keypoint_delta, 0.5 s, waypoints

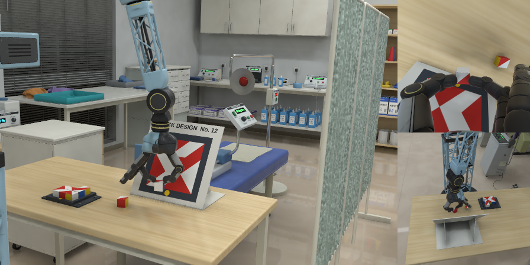R -119 468 1449, -1 100 1, -99 -1 13, 22, tips 0 -25 158, 30 114 166, 0 20 160, -30 108 170. Camera 559, 1 20 98, 100 -3 0

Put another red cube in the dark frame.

R300500561482501494514501503t500504498i500500500m500496498r500506496
